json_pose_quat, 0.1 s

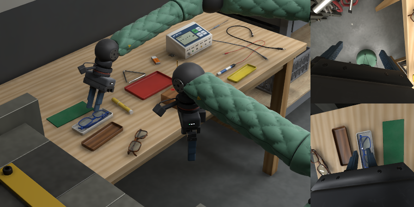R 1065 -121 80, 32 31 -89, 70 -71 0, 25. L 784 298 216, 0 0 -100, 0 -100 0, 110. Camera 961 1388 1097, -7 -83 -56, -100 10 -2
{"right": {"position": [1.065, -0.121, 0.080], "rotation": [0.087, -0.900, -0.371, -0.213], "gripper": 0.025}, "left": {"position": [0.784, 0.298, 0.216], "rotation": [0.000, 1.000, 0.001, -0.001], "gripper": 0.110}}

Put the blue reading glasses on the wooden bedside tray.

{"right": {"position": [1.067, -0.119, 0.077], "rotation": [0.086, -0.903, -0.361, -0.214]}, "left": {"rotation": [0.000, 1.000, 0.001, 0.000]}}
